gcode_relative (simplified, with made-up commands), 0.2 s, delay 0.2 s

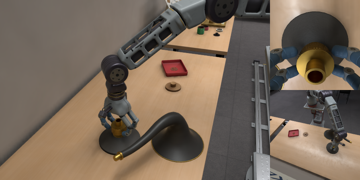R 797 471 56, 0 -1 -100, 98 -18 0, 53, tips 19 -34 134, 18 35 134, -18 34 134, -18 -35 134. Camera 478 1095 677, 31 -78 -54, -93 -36 -2

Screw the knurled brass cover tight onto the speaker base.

G91 G1 X0.0 Y0.0 Z0.0 A0.0 B0.0 C23.3 S53.1
